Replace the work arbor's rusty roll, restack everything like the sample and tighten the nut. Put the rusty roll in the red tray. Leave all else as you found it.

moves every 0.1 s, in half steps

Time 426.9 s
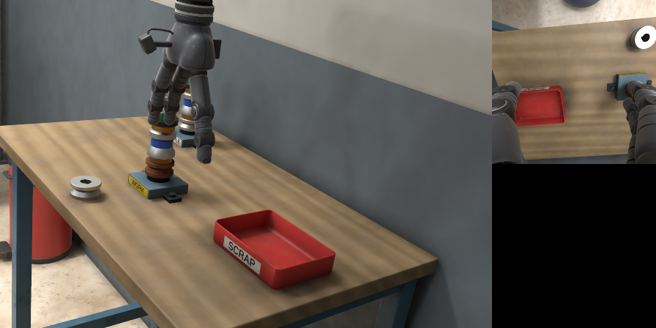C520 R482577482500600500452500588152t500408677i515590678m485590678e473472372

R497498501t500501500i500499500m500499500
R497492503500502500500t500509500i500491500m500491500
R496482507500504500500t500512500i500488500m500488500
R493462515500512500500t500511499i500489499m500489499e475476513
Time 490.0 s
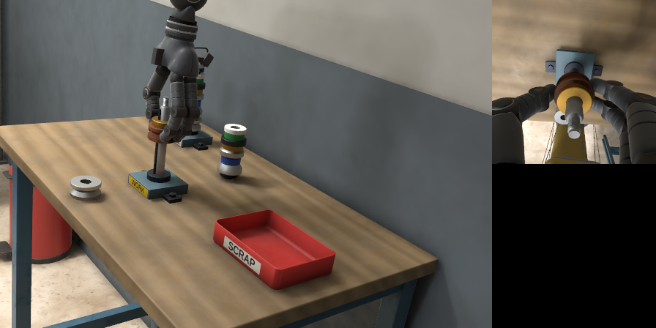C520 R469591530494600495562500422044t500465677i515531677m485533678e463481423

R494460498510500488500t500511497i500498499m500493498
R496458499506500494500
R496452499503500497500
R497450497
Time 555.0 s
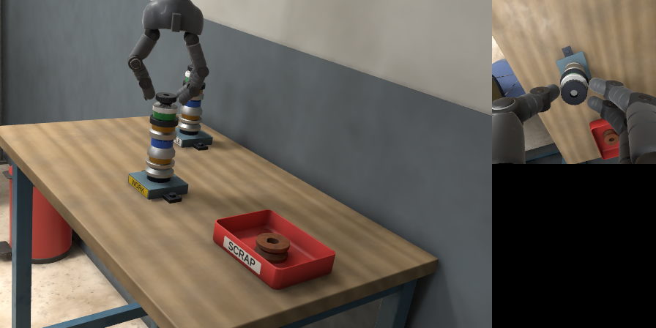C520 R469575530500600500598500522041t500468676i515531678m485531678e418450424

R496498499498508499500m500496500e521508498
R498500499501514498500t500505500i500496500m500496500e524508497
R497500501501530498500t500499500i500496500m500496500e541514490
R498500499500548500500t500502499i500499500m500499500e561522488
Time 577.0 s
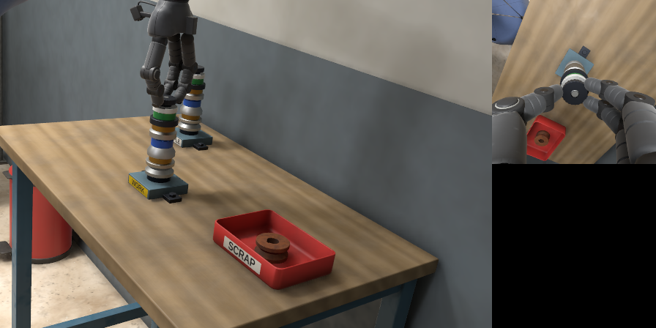C520 R469575529500600500549500587029t500473676i515524677m485525678e469485419

R499500504500580500500e492494504
R499500504500558500500e482480503
R499500502501530498500
hold
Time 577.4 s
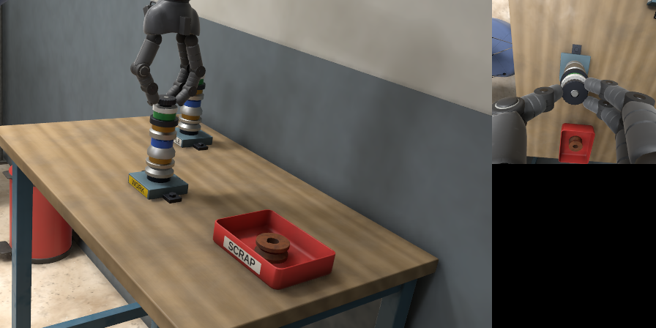C520 R469575529500600500577500564029t500473676i515524677m485525677e467482419

hold
R497498501500500500500t500510497i500496499
hold
Rm500494498
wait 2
R497498501500500500500
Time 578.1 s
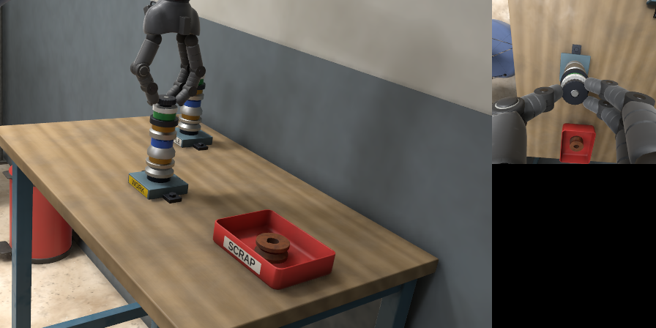C520 R469575529500600500577500564030t500473676i515524678m485526678e467482419

hold
hold
hold
R497500501501494498500t500506498i500497499m500496499e495496503
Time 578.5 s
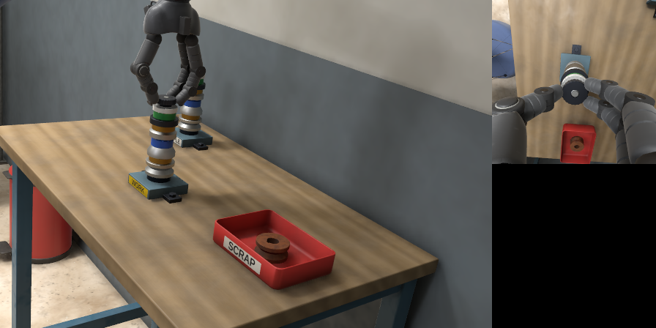C520 R469575529500600500577500564030t500473676i515524678m485526678e467483419

R499500502501488498500t500501500i500499500m500499500e489488503
R499500502500484500500t500499500i500501500m500501500e484484503
R499500502500478500500t500497500i500503500m500503500
R497500501500464500500t500497500i500504500m500504500
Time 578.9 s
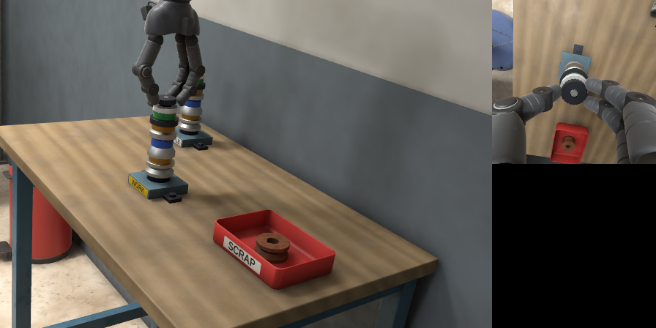C520 R469576530500600500568500573034t500470677i515526678m485527678e465479418

R497498501500448500500t500497500i500505500m500504500
R497498501501424498500i500503500m500503500
R497496501501406498500i500503500m500502500
R496496501500398500500t500499500i500502500e472474502
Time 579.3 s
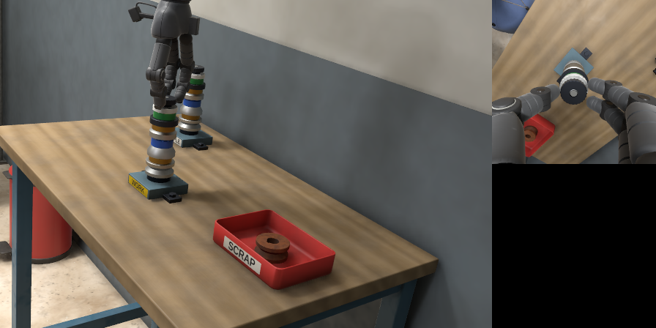C520 R469576530500600500517500599041t500467677i515530678m485531678e462476418

R496498501500396500500m500501500
R497498501500394500500i500501500e466470502
R498498499500392500500
R497496501501390498500
